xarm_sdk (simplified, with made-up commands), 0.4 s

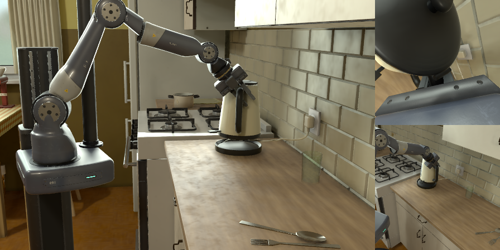R 272 633 215, 23 64 -73, 41 62 67, 24. Camera 1430 -225 446, -86 46 -22, 47 88 0
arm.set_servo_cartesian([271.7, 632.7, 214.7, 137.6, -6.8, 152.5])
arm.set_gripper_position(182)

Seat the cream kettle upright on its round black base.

arm.set_servo_cartesian([238.3, 644.7, 213.2, 137.7, -8.3, 152.0])
arm.set_gripper_position(0)
